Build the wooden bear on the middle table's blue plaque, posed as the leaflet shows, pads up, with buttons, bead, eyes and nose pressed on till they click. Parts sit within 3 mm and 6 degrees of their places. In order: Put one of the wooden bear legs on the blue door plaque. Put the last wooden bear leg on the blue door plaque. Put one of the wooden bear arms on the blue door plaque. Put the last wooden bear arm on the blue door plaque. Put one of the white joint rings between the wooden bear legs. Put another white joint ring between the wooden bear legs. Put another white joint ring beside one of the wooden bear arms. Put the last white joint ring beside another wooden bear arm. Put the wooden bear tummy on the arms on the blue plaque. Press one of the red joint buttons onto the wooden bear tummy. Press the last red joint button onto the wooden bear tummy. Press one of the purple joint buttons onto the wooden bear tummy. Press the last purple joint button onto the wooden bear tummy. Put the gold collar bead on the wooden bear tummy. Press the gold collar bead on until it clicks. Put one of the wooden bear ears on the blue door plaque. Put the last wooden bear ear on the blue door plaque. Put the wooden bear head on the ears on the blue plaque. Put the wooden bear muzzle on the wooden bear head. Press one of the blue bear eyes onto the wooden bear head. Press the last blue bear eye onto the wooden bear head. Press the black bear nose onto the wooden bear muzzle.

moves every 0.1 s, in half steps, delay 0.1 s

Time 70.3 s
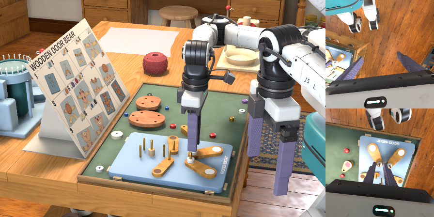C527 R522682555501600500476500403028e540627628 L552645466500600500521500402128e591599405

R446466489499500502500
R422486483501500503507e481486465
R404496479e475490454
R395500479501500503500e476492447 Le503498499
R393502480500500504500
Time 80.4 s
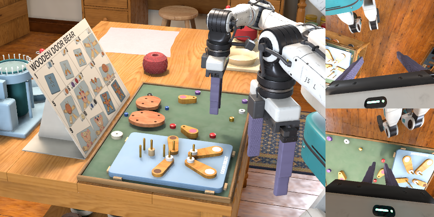C527 R544675598501600499476499403032e588622661 L552645466500600500521500402128e591598405

R564500588500500496500
R564502588500500496500
R564506586
R557522574502500496500
R540548557502500496500
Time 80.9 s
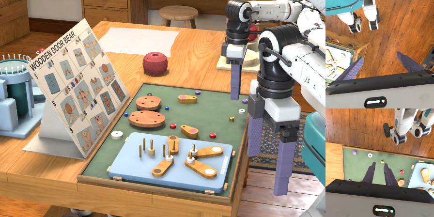C527 R561677622503600498476499403032e625623660 L552645466500600500521500402128e591598405

R525558537502500496500e546502486
R510546516
R502526505
R500510500
hold
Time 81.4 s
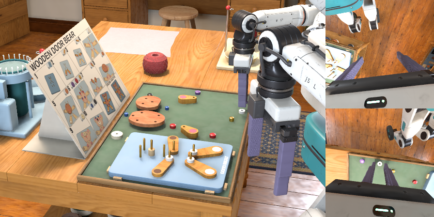C527 R566688629505600498476500403032e632622658 L552645466500600500521500402128e591598405

R500500500
hold
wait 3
R500506500
R498516499
R498522499
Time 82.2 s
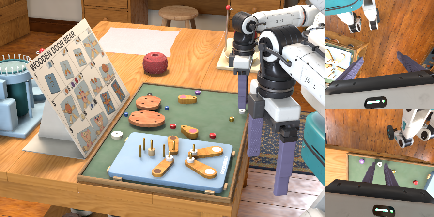C527 R566689629505600499476500403032e632622658 L552645466500600500521500402128e591598405

R498524499
R500520500
R500516500
hold
hold
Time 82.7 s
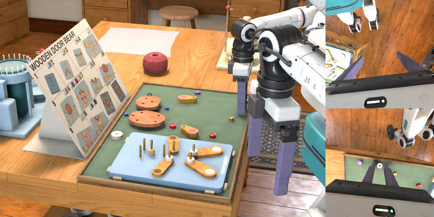C527 R566694628505600499476500403032e631622658 L552645466500600500521500402128e591598405

R500500500
R500500500500500500468
hold
hold
hold
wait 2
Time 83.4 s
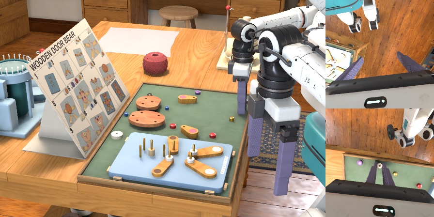C527 R566694629505600499476500403018e631622658 L552645466500600500521500402128e591598405

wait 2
R500488500
R498470499
R495444496e493508501
R492424490e477510507 Le500500500
R475430469e439504519
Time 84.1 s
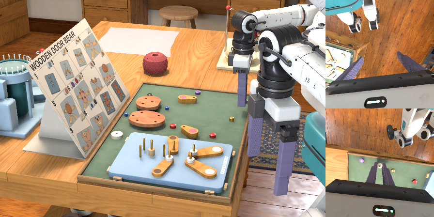C527 R565683627505600499476500403018e630623659 L552645466500600500521500402128e591598405

R455446445e399498525 Le503496499
R440470429e375494520 Le497506501
R435490420e366498510
R434498418
R434502418
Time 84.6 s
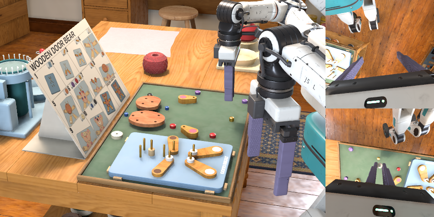C527 R549675608506600499476501403018e596622662 L552645466500600500521500402128e591599405

R432502417
R432500417
R433500419
R433500419
R431500419
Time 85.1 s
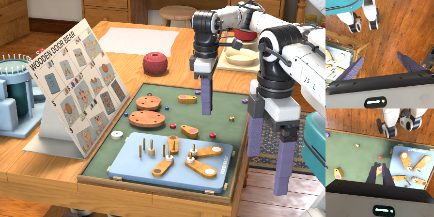C527 R532675588506600499476501403018e568623654 L552645466500600500521500402128e591599405

R431500419e415500435
R433500419e424498431
R436500423e433498430
R444504435e450500440
R455510449e466500454
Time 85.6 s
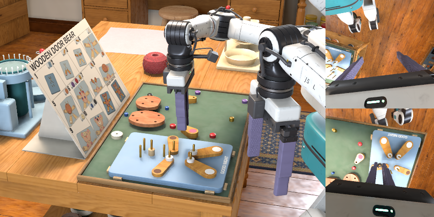C527 R513676564506600499476501403018e542624631 L552645466500600500521500402128e591599405

R472520470
R488524488
R496518498
hold
hold
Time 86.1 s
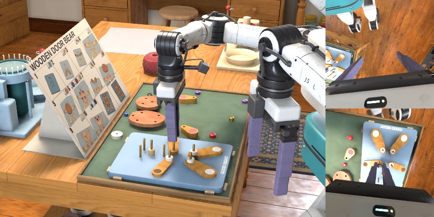C527 R509680560505600499476500403018e539625627 L552645466500600500521500402128e591599405

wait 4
R500502500
R502506501
R502508501
R500508500
R500508500
